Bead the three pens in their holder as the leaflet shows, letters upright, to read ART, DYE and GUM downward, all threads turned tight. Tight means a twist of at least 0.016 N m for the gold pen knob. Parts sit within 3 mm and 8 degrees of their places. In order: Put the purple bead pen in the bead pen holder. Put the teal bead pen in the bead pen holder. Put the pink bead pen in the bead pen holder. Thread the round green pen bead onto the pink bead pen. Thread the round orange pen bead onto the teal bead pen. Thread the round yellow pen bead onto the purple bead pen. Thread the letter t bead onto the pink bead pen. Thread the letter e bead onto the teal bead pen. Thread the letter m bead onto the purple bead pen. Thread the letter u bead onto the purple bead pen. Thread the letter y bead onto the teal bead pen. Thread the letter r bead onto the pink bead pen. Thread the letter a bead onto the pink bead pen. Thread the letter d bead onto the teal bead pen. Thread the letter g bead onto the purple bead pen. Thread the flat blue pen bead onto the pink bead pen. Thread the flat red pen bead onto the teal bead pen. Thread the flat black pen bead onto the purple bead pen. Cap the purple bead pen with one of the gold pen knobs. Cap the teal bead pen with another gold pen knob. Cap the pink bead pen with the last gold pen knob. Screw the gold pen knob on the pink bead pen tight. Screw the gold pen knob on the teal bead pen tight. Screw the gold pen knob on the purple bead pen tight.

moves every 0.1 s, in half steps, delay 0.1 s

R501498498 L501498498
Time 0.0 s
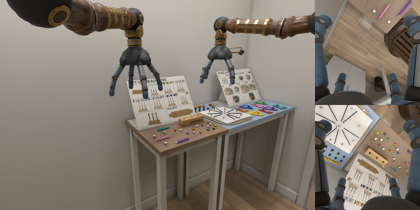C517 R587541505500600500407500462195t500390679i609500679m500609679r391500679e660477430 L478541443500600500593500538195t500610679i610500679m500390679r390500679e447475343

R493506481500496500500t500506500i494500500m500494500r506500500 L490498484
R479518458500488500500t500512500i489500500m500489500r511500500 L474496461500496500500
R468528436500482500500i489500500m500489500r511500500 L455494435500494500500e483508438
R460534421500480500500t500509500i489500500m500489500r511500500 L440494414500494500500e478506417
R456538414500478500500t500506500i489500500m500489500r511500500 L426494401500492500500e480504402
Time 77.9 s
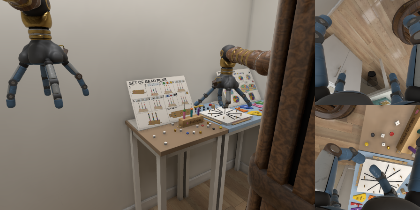C517 R588575483497600501504499600021t500479662i643500660m500520663r354500658e605507380 L411536398500600500579500561195t500610679i610500679m500390679r390500679e439456298

hold
hold
hold
R502498500
R497498503
R491496506502500500500
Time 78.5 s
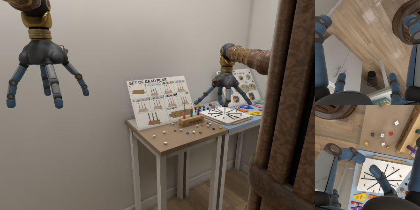C517 R588574483497600500504500600021t500479662i643500660m500520663r354500658e606508380 L411536398500600500579500561195t500610679i610500679m500390679r390500679e439457298

R486494510504498499500
R479494514504496499500
R471492517504496499500e504504516
R467492518506496499500
R464490519508494498500
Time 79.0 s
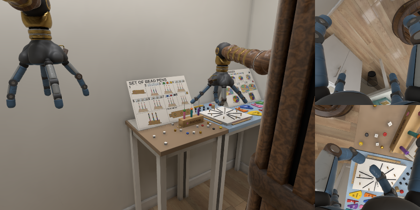C517 R583573487498600503502497600021t500479662i643500660m500520663r354500658e607509384 L411536398500600500579500561195t500610679i610500679m500390679r390500679e439457298

R459490518510492498500
R455490517510492500500e512504522
R452490516510492498500e512504524
R450492514510492498500e515504527
R449494509510492498500
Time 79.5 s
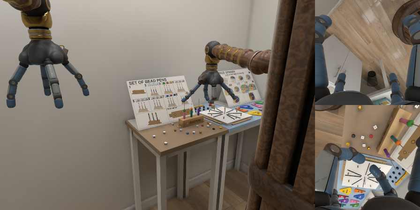C517 R570570492501599511495489599021t500479662i643500660m500520663r354500658e611510390 L411536398500600500579500561195t500610679i610500679m500390679r390500679e439457298

R450496504512490497500
R451500500512490497500
R452504495511488495500
R456508490511488495500e529504534
R463512484509490496500e530502532
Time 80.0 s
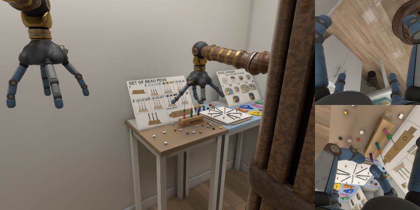C517 R556570494505598521485480597021t500479662i643500660m500520663r354500658e617511398 L411536398500600500579500561195t500610679i610500679m500390679r390500679e439457298

R471514484508490498500
R494514493506494501500e549500541
R513508503501500506500e561500549
R536500514498504509500e563496546
R547496515494508510500e563494538
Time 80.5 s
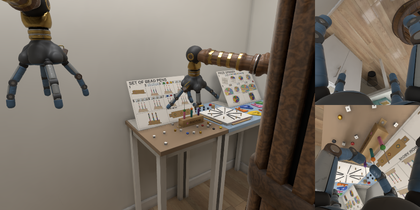C517 R550574492505596528479474594021t500479662i643500660m500520663r354500658e629511409 L411536398500600500579500561195t500610679i610500679m500390679r390500679e439457298

R554496511490510511500
R555496507488510511500
R558496500490510509500e562488524
R556496494489510505500e560486524
R557500490487508505500e556486519
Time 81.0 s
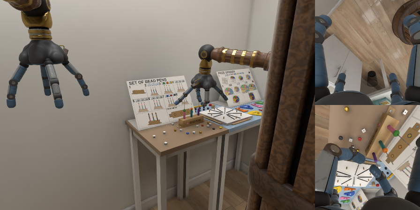C517 R563573494499598521489479597021t500479662i643500660m500520663r354500658e649509418 L411536398500600500579500561195t500610679i610500679m500390679r390500679e439457298

R556500486487508505500e553484514
R555500482486508503500e550484510
R551500479486508503500e543486508
R546500478488508501500e540486505
R543500481488506501500e534486504
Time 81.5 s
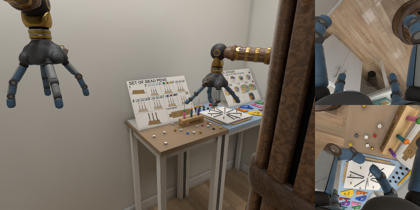C517 R577574490497599510498490599021t500479662i643500660m500520663r354500658e665504422 L411536398500600500579500561195t500610679i610500679m500390679r390500679e439457298

R538500480488506501500e532488503
R533500482490506500500e527490502
R527498485494504499500e521492501
R522498488494502501500e515494501
R514500490496502501500e508496500
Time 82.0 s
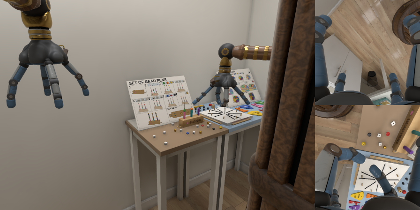C517 R587574484497600502503498600021t500479662i643500660m500520663r354500658e674500422 L411536398500600500579500561195t500610679i610500679m500390679r390500679e439457298

hold
hold
R504522499e506494515
R504548499e511488528
R504568499e501494520
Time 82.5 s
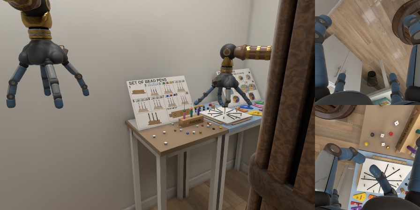C517 R588576483497600501504499600021t500479662i643500660m500520663r354500658e676499423 L411536398500600500579500561195t500610679i610500679m500390679r390500679e439457298

R504574499
R504564499
R503544497
R501522498
hold
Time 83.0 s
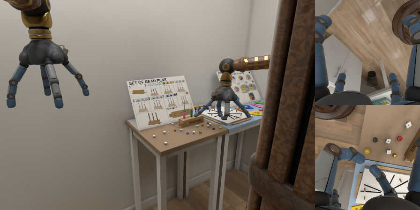C517 R588593483497600500504500600021t500479662i643500660m500520663r354500658e674499425 L411536398500600500579500561195t500610679i610500679m500390679r390500679e439457298

R504500499
hold
hold
hold
R502518500498500500500
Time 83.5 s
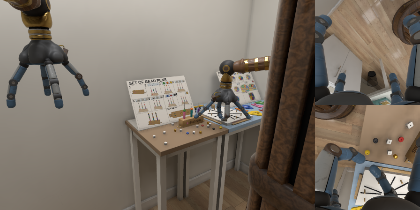C517 R589594483497600501504499600021t500479662i643500660m500520663r354500658e674499425 L411536398500600500579500561195t500610679i610500679m500390679r390500679e439457298

R500536500
R500542498
R502540500
R504532499
R504522499
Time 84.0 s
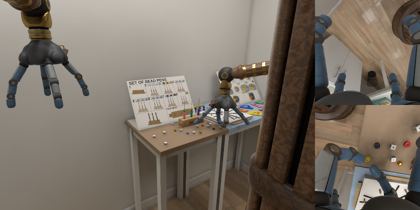C517 R588604483497600499504501600021t500479662i643500660m500520663r354500658e671501425 L411536398500600500579500561195t500610679i610500679m500390679r390500679e439457298

R501518498
R501518498
R502510500
hold
hold
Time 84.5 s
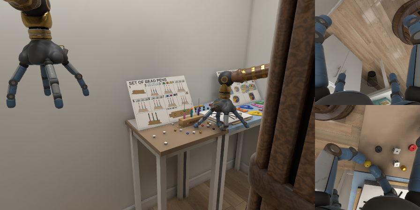C517 R588608483497600500504500600021t500479662i643500660m500520663r354500658e669501425 L411536398500600500579500561195t500610679i610500679m500390679r390500679e439457298

Rt500504500i503500498m500495500
hold
Rt500504500m500495500
Rt500504501m500495500
Rt500504501m500495500
Rt500501499i499500501m500498498r501500501
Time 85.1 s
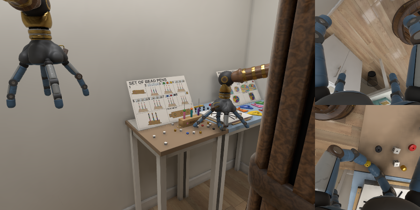C517 R588608483497600500504500600011t500484663i646500658m500515664r354500658e669501425 L411536398500600500579500561195t500610679i610500679m500390679r390500679e439457298

Ri495500504m500498497r505500504
Ri493500506r506500505
Rt500502498i493500506m500497498r507500506
Ri494500505r506500504
Ri495500504r505500504
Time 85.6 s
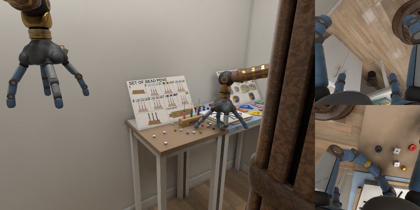C517 R588608483497600500504500600011t500484663i639500663m500515662r361500663e669501425 L411536398500600500579500561195t500610679i610500679m500390679r390500679e439457298

hold
hold
R502474500i498500501m500498499r502500501
R502446500
R504428499
R502422500
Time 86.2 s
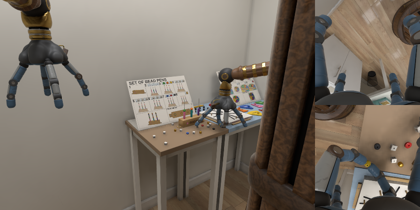C517 R588602483497600500504500600011t500484663i634500667m500515663r366500667e672500425 L411536398500600500579500561195t500610679i610500679m500390679r390500679e439457298

R500418502e513494501
R497418505498496500500
R487420515498486500500
R476426527500476500500
R463438540500464500500e464500548
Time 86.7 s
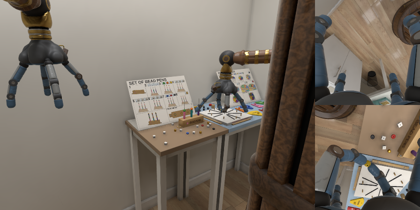C517 R587580485496600500499500600011t500484662i634500667m500515663r366500666e676498428 L411536398500600500579500561195t500610679i610500679m500390679r390500679e439456298

R456450548500456500500e453498559
R453462551500452500500
R453470553500452500500
R452472555500450500500
R448470556500448502500
